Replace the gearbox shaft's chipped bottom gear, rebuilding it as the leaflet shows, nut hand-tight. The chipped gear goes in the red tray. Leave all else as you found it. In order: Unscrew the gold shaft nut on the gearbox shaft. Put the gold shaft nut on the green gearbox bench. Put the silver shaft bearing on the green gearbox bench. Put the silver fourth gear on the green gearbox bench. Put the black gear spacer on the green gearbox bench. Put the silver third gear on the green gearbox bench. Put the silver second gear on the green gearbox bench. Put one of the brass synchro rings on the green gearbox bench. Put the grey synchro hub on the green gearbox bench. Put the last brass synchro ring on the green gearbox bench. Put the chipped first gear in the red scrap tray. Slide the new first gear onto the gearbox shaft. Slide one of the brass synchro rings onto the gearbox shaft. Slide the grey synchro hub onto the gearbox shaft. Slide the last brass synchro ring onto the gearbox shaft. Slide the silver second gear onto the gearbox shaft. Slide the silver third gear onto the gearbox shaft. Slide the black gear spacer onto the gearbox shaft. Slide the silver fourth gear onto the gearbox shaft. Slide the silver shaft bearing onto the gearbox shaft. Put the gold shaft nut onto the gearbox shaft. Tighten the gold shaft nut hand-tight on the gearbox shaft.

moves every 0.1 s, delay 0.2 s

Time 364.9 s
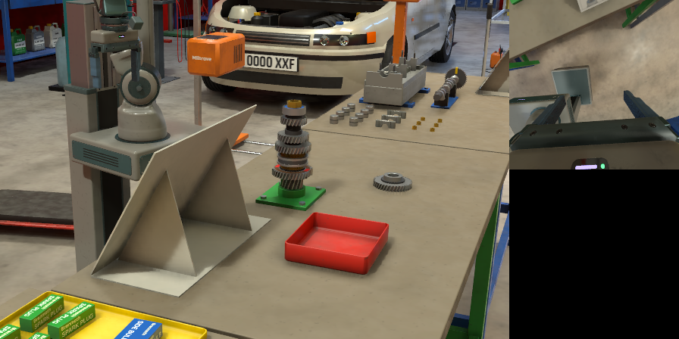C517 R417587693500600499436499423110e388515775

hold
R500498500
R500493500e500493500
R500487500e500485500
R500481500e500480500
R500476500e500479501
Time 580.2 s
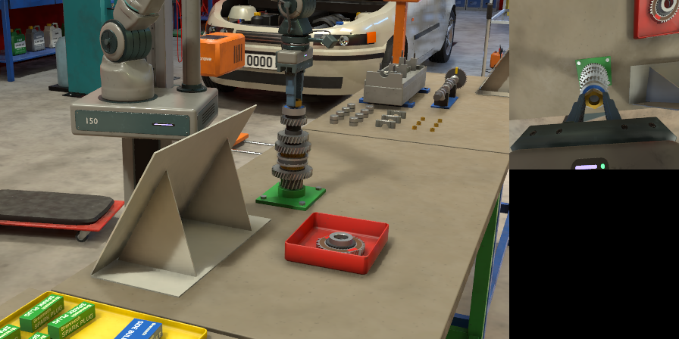C517 R525594678500600499440499420031e461494721

R500500500501553501500
R500500500501554501500
R500500500501554501500e511502513
R500500500501554501500
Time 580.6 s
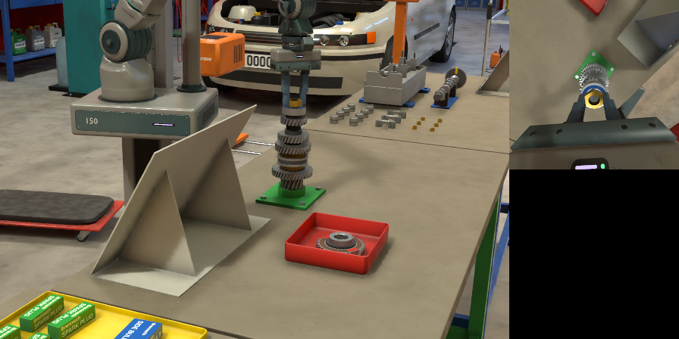C517 R525594678500600499403500477031e463494725

R500500500501553501500
R500500500501553501500
R500500500501554501500
R500500500501554501500
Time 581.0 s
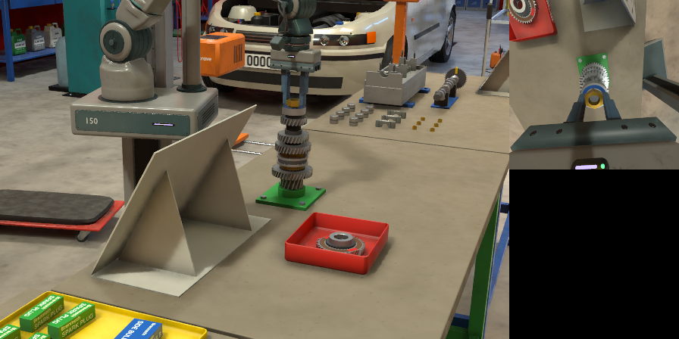C517 R525594679500600500422501562031e468495731

R500500500501553501500
R500500500501547501500
R500500499501537501500
R500500499501524501500
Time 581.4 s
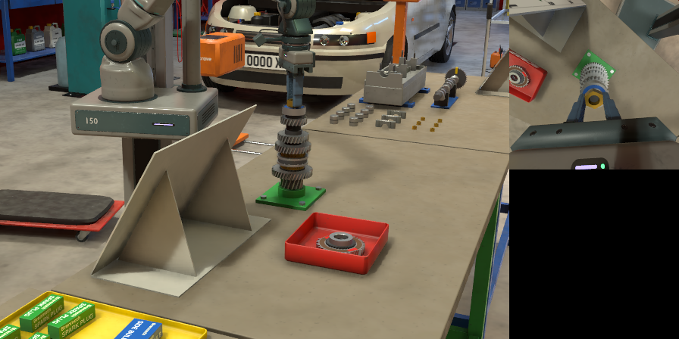C517 R525594679501600499488501599031e471496736

hold
R500500499501502500500
hold
hold
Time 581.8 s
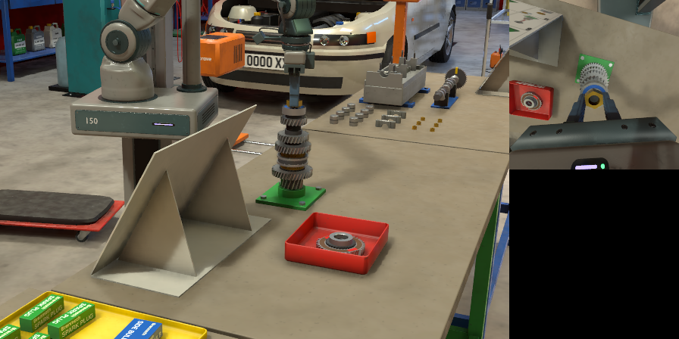C517 R525594679501600499509501600031e473496737

R500500499501500500518
hold
R500500500
hold
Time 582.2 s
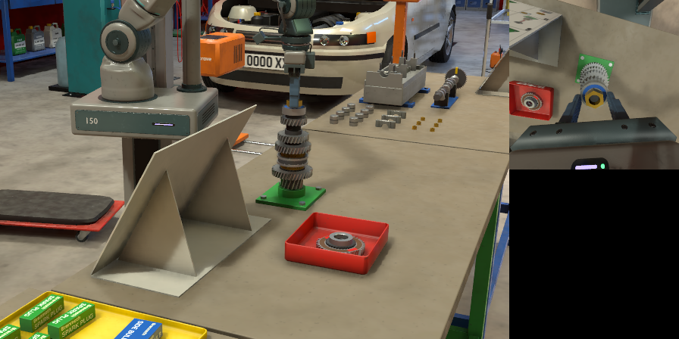C517 R525594678501600500510500600049e473497737

R500500501500493500500
R499500500500483500500
R499500500500470500500
R499500500500457500500
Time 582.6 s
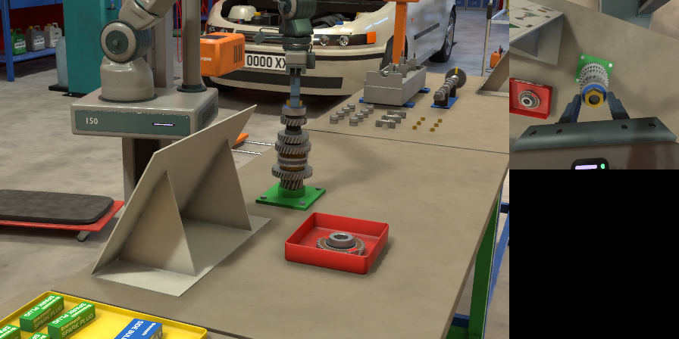C517 R525594678500600500498500600049e472496736

R500500500500449500500
R500500500500446499500e493498490
R500500500500446499500
R500500501500446499500
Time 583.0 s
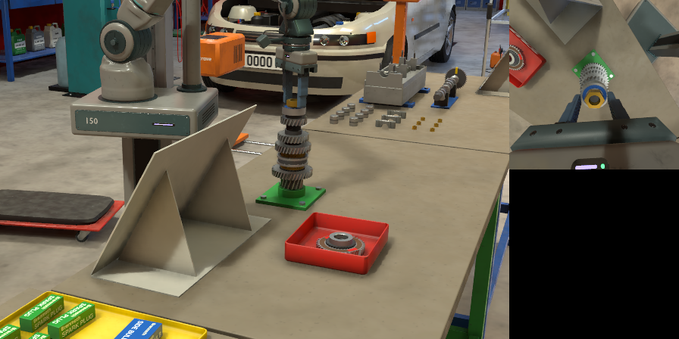C517 R525594678500600500441500580049e470495733

R500499500500447499500
R499500500500447500500
R499500500500447500500
R500500500501446500500
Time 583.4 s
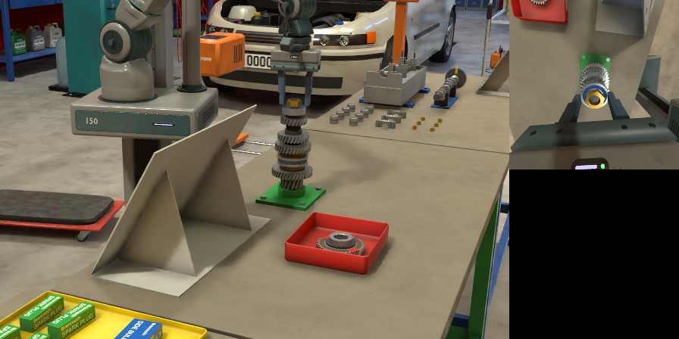C517 R525594678500600500400500503049e465494727

R500500500501446499500
R499500500500447499500
R499500501500447499500
R500500501500446499500
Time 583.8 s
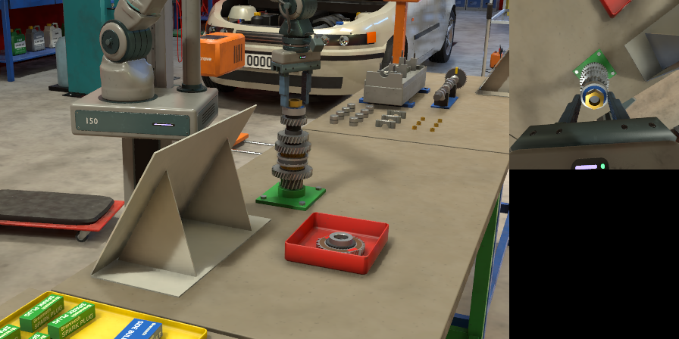C517 R525594678500600500429500430049e461494722

R500500500500446499500e495501491
R500500500500447500500
R500500501500447500500
R499500500500447499500
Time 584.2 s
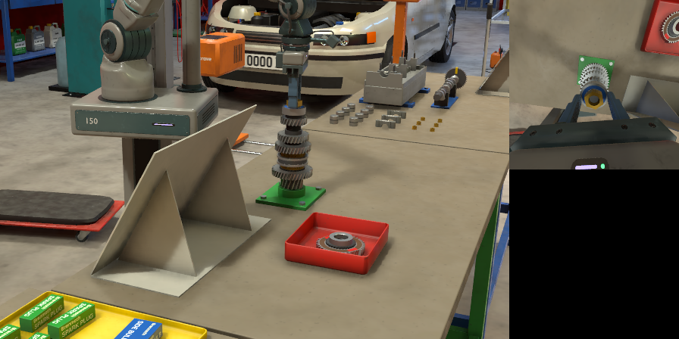C517 R525594679500600500502500400049e459495717

R499499499500447499500
R500499500500446499500
R501500500500446499500
R500500500500447499500
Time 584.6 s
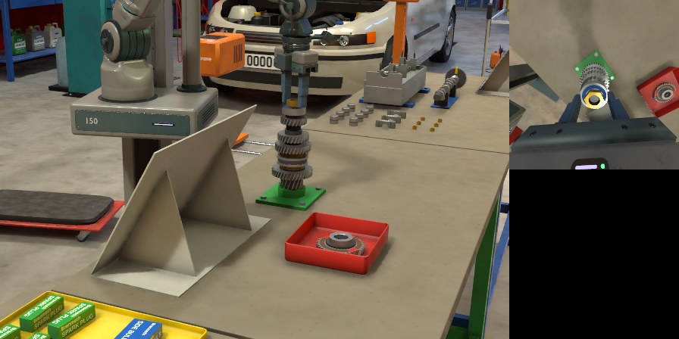C517 R525594678500600500573500432049e455496712

R499500501500447499500
R499500501500446499500
R500500500500452499500
R500500500500463499500
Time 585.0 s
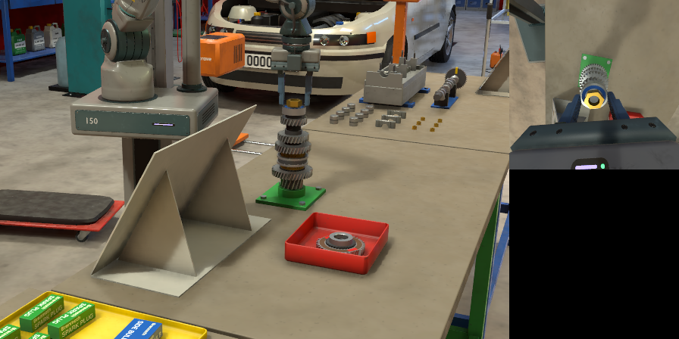C517 R525595679500600499600500506049e451498706

R500499500500477500500
R500500500500490500500
R500500500
hold
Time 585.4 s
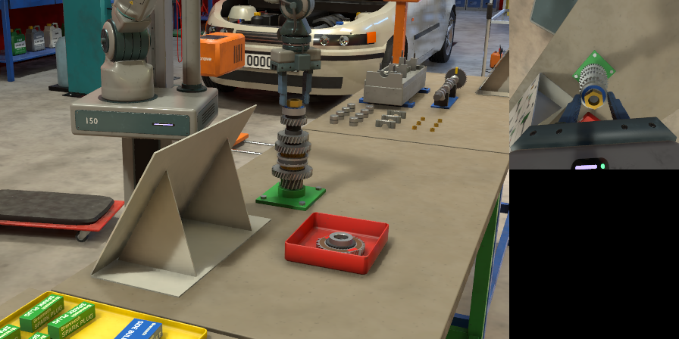C517 R525595678500600499591500542049e449499703

R500500500500501500460
R500500500500501500460
R500500500500500500466
hold
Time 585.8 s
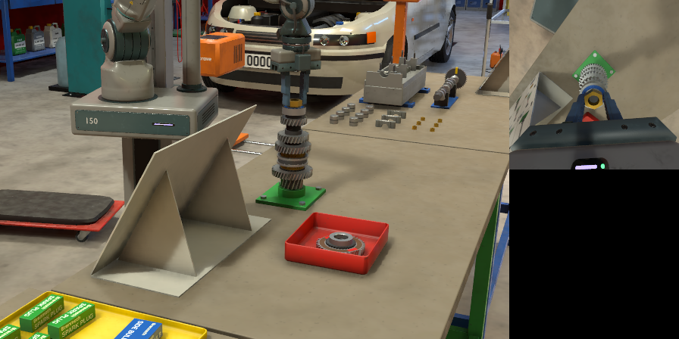C517 R525595678500600499591500542031e449499703

R500500500500506500500
R500500500500517500500
R500500500500530500500
R500500500500543501500
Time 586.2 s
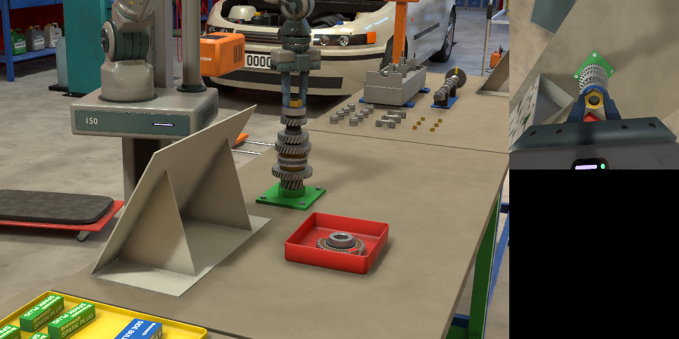C517 R525595678500600499593500536031e449499703

R500500500500551501500e510494516
R500500500500554501500
R500500500500554501500
R500500500501553501500
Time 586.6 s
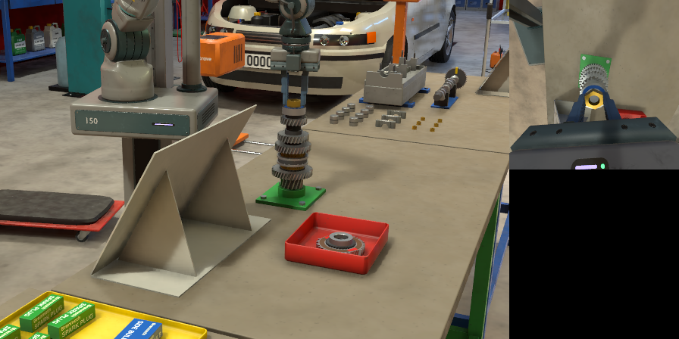C517 R525595678500600499592499461031e453496710

R500500500501553502500
R500500500501554502500
R500500500501554502500
R500500500501553502500
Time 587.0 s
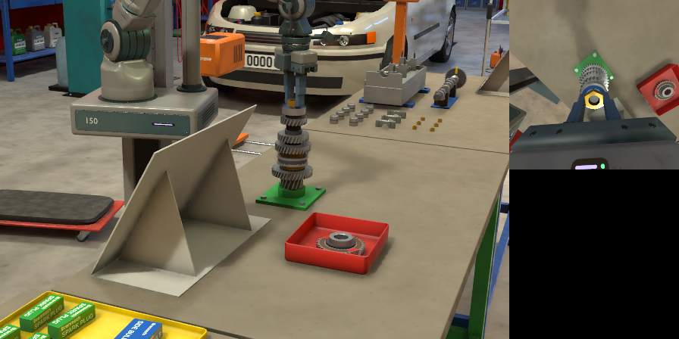C517 R525594678501600499546499411031e456495714

R500500500501553502500
R500500501501554501500
R500500501501554501500
R500500501501553501500
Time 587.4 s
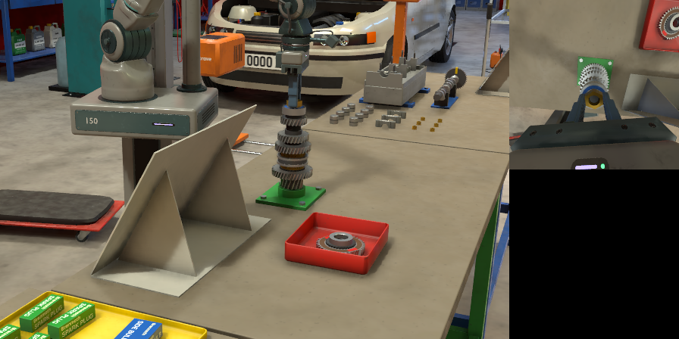C517 R525594678500600499458499409031e460494720

R500500500501553501500
R500500500501554501500
R500500500501554501500e511502513
R500500500501554501500
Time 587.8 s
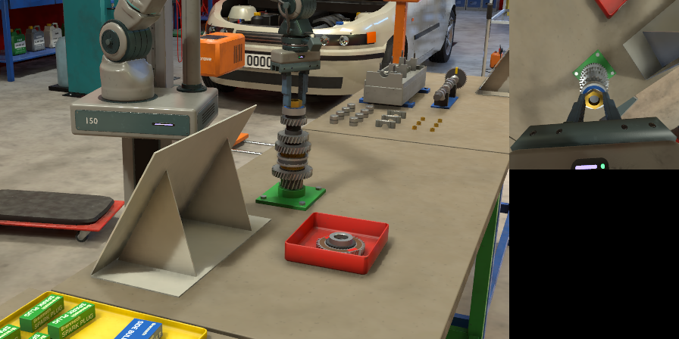C517 R525594678500600499405500468031e463494725

R500500500501554501500
R500500500501553501500
R500500500501553501500
R500500500501554501500
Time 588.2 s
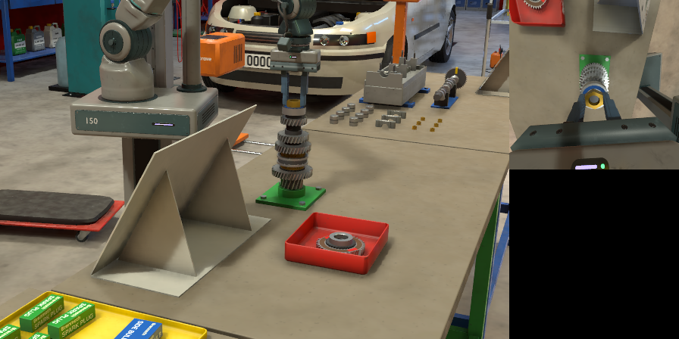C517 R525594678500600499407501537031e466494729

R501500500501554501500
R501500500501553501500
R501500500501547501500
R501500500501537501500
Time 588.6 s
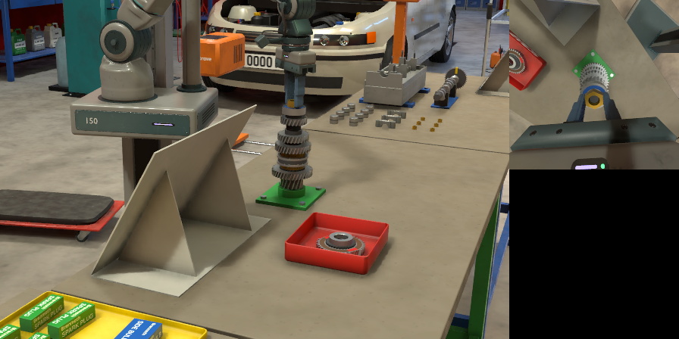C517 R525594679501600499471501596031e471496735

R501500499501523500500
R501500499501510500500
hold
hold
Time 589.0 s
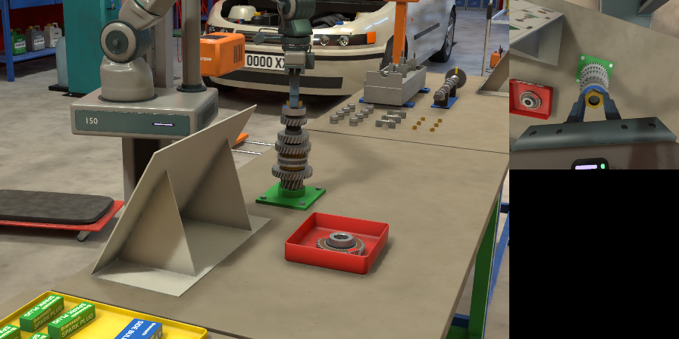C517 R525595679500600499509501600031e473496737

R501500499501500500518
hold
hold
hold
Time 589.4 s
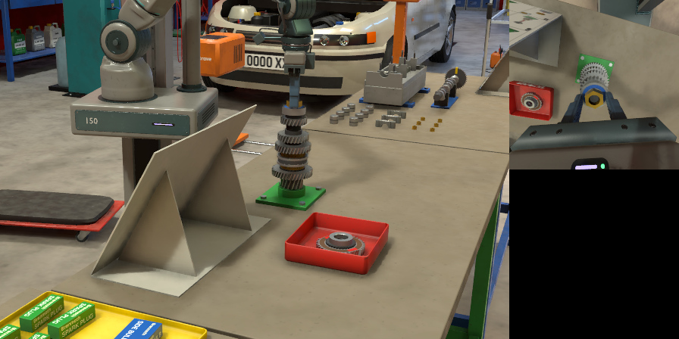C517 R525594678501600499510501600049e473497738

R499500501500497500500
R499500501500488500500
R499500500500477500500
R499500500500463500500
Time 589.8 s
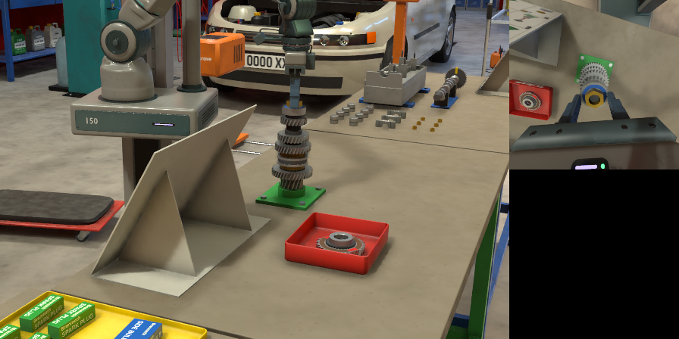C517 R525595679500600500502500600049e472496737

R500500500500452500500
R500500500500447499500e493498490
R500500500501447499500
R500500501501447500500
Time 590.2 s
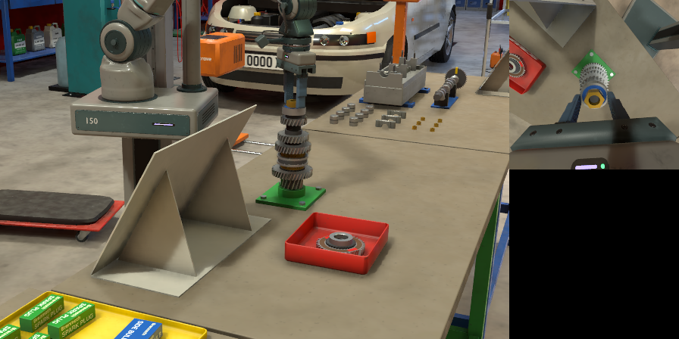C517 R525595678500600500440500580049e469495733

R500499500500446499500
R500499500500446499500
R499500500500447499500
R499501500500447500500
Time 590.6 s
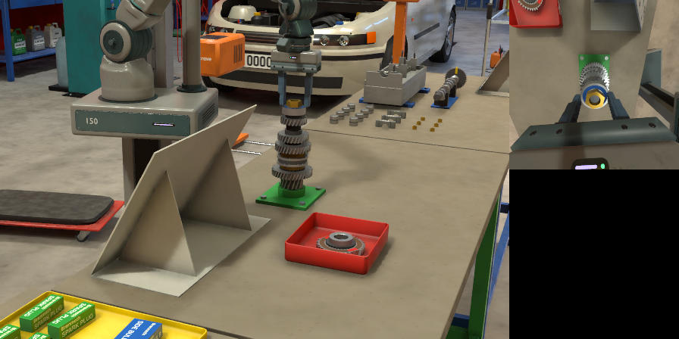C517 R525595678500600500403500522049e467495729

R499500500500447500500
R500499501500446499500
R500500501500446499500
R500500500500447499500
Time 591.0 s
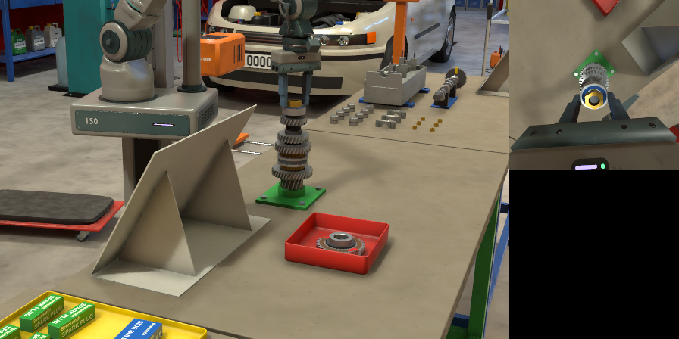C517 R525595678500600500422500437049e462494722

R500500500500447500500
R499500500500447500500e495501491
R499500500500446499500
R500500500501446499500
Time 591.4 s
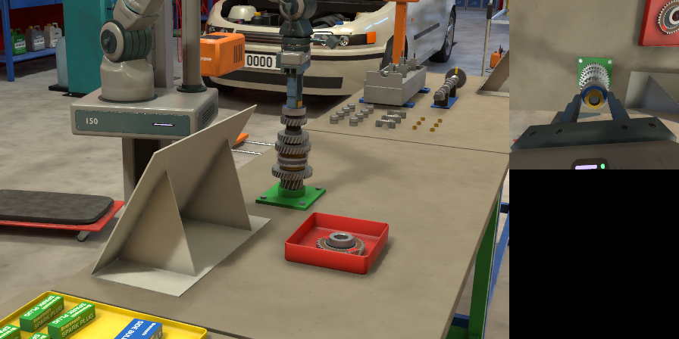C517 R525595678499600500491500400049e459495718

R500500500500447500500
R500500500500447499500
R500499501500446499500
R499500500500447499500
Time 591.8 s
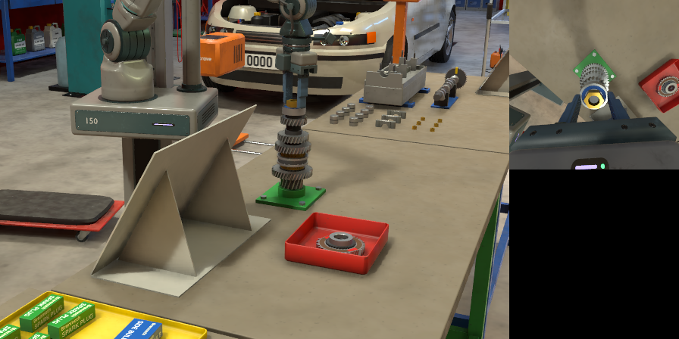C517 R525595679500600500566500425049e455496712

R500500500500447499500
R500500500500446499500
R500499500500448499500
R499500500500458499500e495504492
